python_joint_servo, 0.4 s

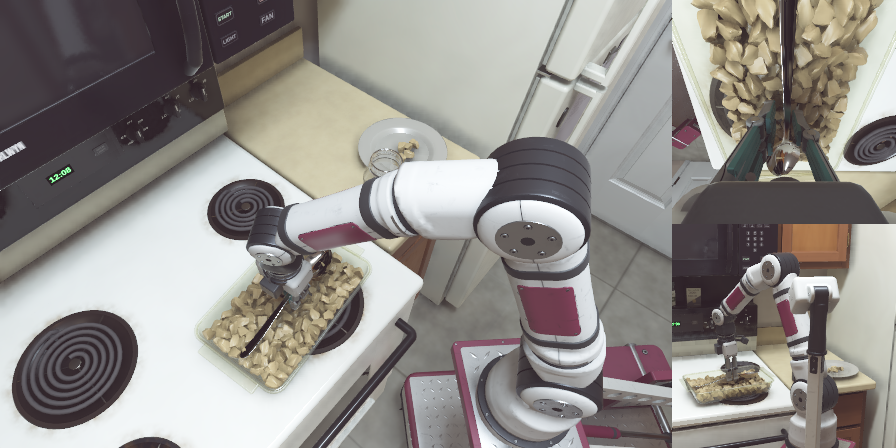R joints 21 19 0 111 -11 48 -67, 712 -197 994, -2 -14 -99, 80 -60 7, 22. Torso joints 375. Camera 649 207 1780, -3 -58 -81, -100 5 0
arm.servo_j([0.367, 0.326, 0.000, 1.943, -0.185, 0.845, -1.165])
arm.gripper.move(0.022)
torso.move(0.375)

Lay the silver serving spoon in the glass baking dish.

arm.servo_j([0.366, 0.318, 0.001, 1.939, -0.184, 0.857, -1.165])
arm.gripper.move(0.025)
